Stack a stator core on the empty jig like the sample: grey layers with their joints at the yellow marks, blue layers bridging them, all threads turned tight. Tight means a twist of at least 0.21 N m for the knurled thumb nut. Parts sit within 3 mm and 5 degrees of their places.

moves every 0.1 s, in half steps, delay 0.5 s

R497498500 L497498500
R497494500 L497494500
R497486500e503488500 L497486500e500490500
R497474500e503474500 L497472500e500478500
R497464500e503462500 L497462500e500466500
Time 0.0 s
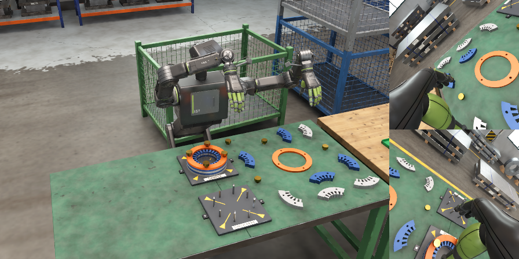C531 R552720664500600499527499404096t515488623i521606624m504606625r487607622l472604602e470693682 L646739712499600501472499596096t515512623i521394624m504394625r487393622l472396602e640746786

R497454500e503458503 L497452500e500458500
R497446500e506456505 L498446499e499448502
R497450500e505458504 L497450500e499452502
R499456502e504460501 L499456502e500460500
R499460502e503460500 L497458500e501464498
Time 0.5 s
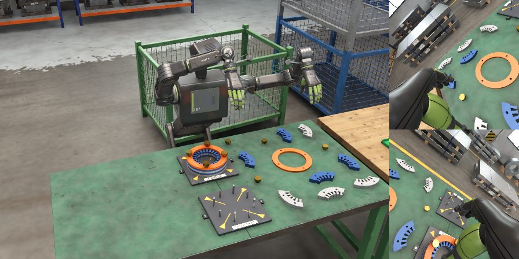C531 R552714664500600499527499404096t515488623i521606624m504606625r487607622l472604602e470688682 L645734712499600501472499596096t515512623i521394624m504394625r487393622l472396602e640741786

R497460500e502458501 L497458500e501462498
R496458499e502458501 L497458500e500462500
R496456502e503460500 L497456500e500462500
R496458502e503460500 L496456502e500462500
R497460500e504460501 L496458502e500464500
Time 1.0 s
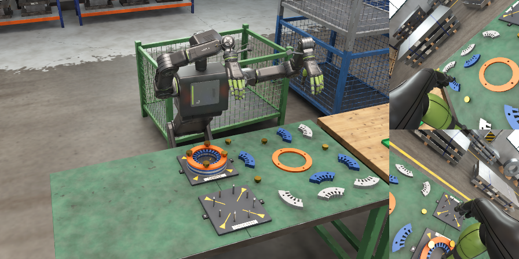C531 R552702664500600499527499404096t515488623i521606624m504606625r487607622l472604602e470676683 L646721712499600501472499596096t515512623i521394624m504394625r487393622l472396602e640728786

R497460500e504460501 L497460500e500466500
R497460503e504460501 L499460502e500466500
R497460503e503460500 L499458502e500464500
R496458502e503458500 L497456500e500462500
R496462502e501458498 L496460502e501466498
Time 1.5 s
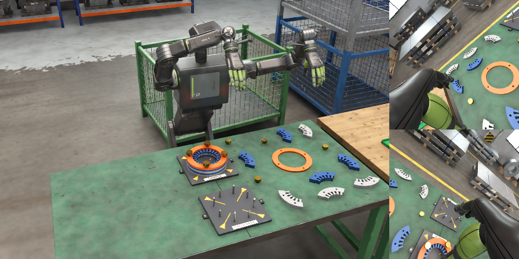C531 R552690664500600499527499404096t515488623i521606624m504606625r487607622l472604602e470665683 L645710712499600501472499596096t515512623i521394624m504394625r487393622l472396602e640716786

R496472502e501464498 L496472502e501478498
R497484500e501480498 L496484502
hold
L497496503
hold
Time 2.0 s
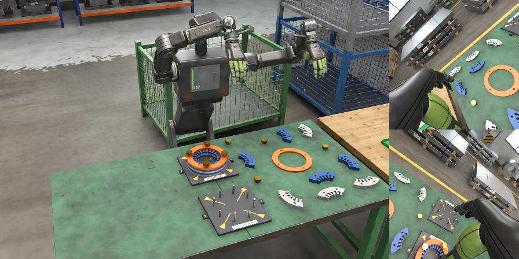C531 R552680664500600499527499404096t515488623i521606624m504606625r487607622l472604602e470653682 L646699712499600501472499596096t515512623i521394624m504394625r487393622l472396602e640706786

hold
hold
L497496500 B503501496
B512505486
B524510472
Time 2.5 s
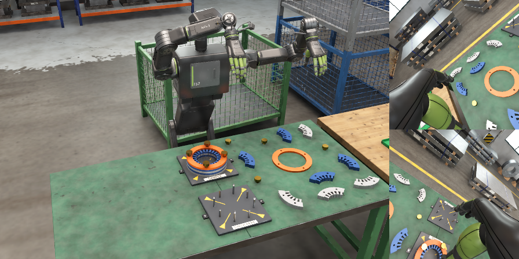C531 R552678663500600499527499404096t515488623i521606624m504606625r487607622l472604602e470651682 L646698712499600501472499596096t515512623i521394624m504394625r487393622l472396602e640705786

B536514458
B545517448
B551520442
R495500496 B552520440
B550518442
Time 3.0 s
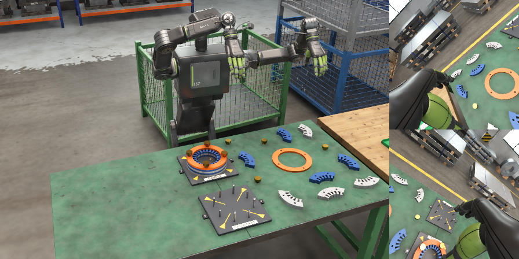C531 R550677661501600499525499403096t515488623i521606624m504606625r487607622l472604602e470651681 L645697707500600500475500597096t515512623i521394624m504394625r487393622l472396602e642704781

B544516449
B535514459
B524510471
B512504486
hold
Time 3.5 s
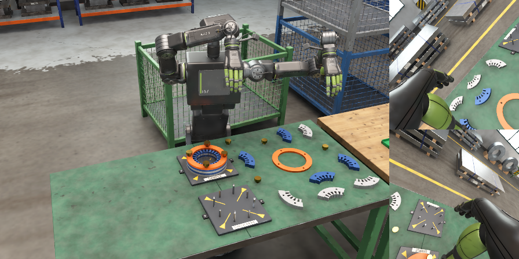C531 R545678626500600500502500400096t515488623i521606624m504606625r487607622l472604602e469651666 L648698648499600501498499600096t515512623i521394624m504394625r487393622l472396602e661704722

hold
hold
hold
hold
hold
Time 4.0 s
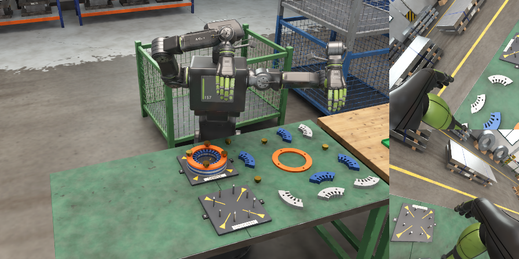C531 R538678613500600500492500400096t515488623i521606624m504606625r487607622l472604602e467650660 L643698626500600501507499600096t515512623i521394624m504394625r487393622l472396602e663705698

hold
hold
hold
R474512509 L513518501500498500500t500499500i500501500m500501500r500502500l500501501
R450528512500502500500 L531544495500494500500t500494502i500503501m500502500r500504500l500503502
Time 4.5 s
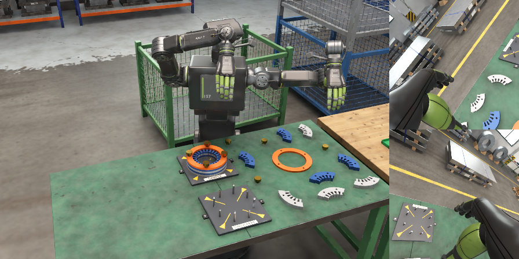C531 R538678614500600499493499400096t515488623i521606624m504606625r487607622l472604602e468651660 L643698627500600501507499600096t515512623i521394624m504394625r487393622l472396602e663704698

R430542516 L543564490499492502500t500497501i500503501m500504500
R418548521500504500500 L552574489499490502500t500496501i500505501m500505500r500505500l500503501
R411550523e416524515 L556580490499490502500i500502500m500500501r500503500l500502501
R411550523500504500500e416526520 L558580492499490502500t500491502i500504501m500501500r500505500l500503502
R412550525e418532521 L560580491499488502500t500497500i500503500m500504500l500499500
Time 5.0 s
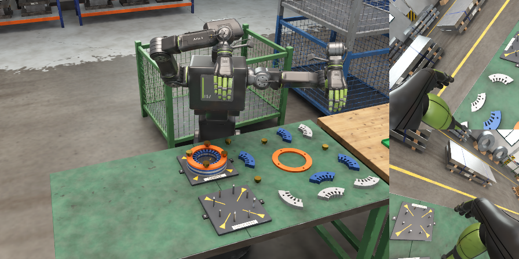C531 R535680615500600499492499400096t515488623i521606624m504606625r487607622l472604602e465651660 L646701627499600501506499600096t515511623i521395625m504394625r487395622l472396603e663706698

R412550525502502501500e421536524 L559580490500488500500t500498500i500504500m500504500r500505500l500502501
R414552523502504501500e424540530 L559580490500490500500t500500499m500505500l500503502
R412552522e425544535 L559580490499490502500t500498499i500503499m500504499r500505500
R412552525502504501500e425548541 L559580490499488502500i500504500m500504500r500503500l501504502
R412550525e430552548 L559580490500488500500t500497500i500505500m500505500r500505500l500504502
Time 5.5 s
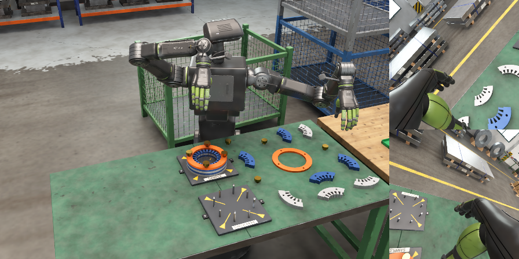C531 R510695621501600499489499401096t515488623i521606624m504606625r487607622l472604602e437660664 L663724623496600499495501600086t515502626i521402626m504399625r488402622l472401605e659732696

R412550522500502500500e432558555 L557580489500490500500t500495500i500505500m500505500r500503500l500503501
R412550522500504500500e436560561 L557580489499490502500t500495500i500505500m500505500r500505500l500505501
R414552523e442562567 L557578489499490502500t500496500i500504500m500505500
R414552523500504500500e450566573 L556578490499490502500t500496500i500504500m500505500r500504500l500502500
R414550523e456568581 L550576491497490500500t500495500m500504500l499499499
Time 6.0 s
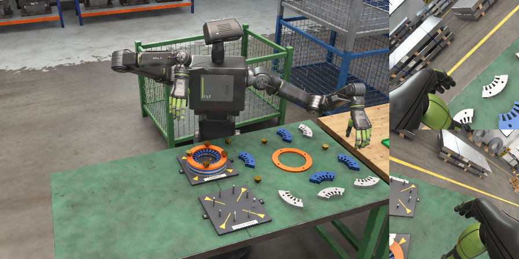C531 R488709626500600499486499401096t515488623i521606624m504606625r487607622l472604602e420670672 L678745620494600498485501599079t515500624i521407625m504406625r488408622l472406607e656742698

R414550523500502500500e464570588 L542580491500492500500t500491500i500505500r500502500l499499499
R414552523500504500500 L529578494500494500500t500497500i500502500m500502500l499497498
R412552522 L517572496498496499500t500492500i500505500m500504500l499497498
R412552522500504500500 L507560498t500502500i500499500m500501500
R414550520 L501544498
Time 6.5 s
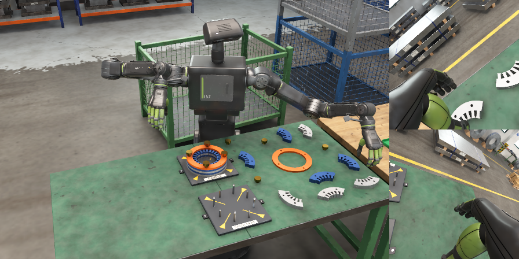C531 R462725632500600499483499402096t515488623i521606624m504606625r487607622l472604602e400691695 L696770616492600497475501597063t515492624i521415625m504414625r488415622l474417611e653747697

R414550520500504500500 L500520500
R412552522e515544584
R412552522500504500500e518540577
R414550520e520532565
R418550519500504500500e519524551
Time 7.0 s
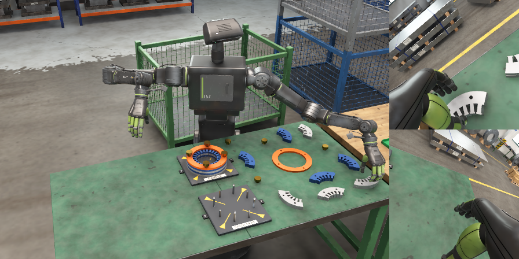C531 R438740638500600499480500402096t515488623i521606624m504606625r487607622l472604602e396709721 L701789615492600497472501596056t515488625i521418625m504417625r488416622l473418611e650751694

R421548518
R434538515499502502500
R454526510
R476512506
R493504502
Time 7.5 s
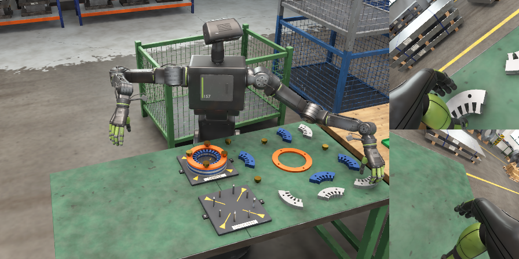C531 R414754643501600500476500403096t515488623i521606624m504606625r487607622l472604602e401719741 L701790615492600496472501596058t515490624i521417625m504417625r488416622l473418611e650751694

hold
hold
hold
hold
hold
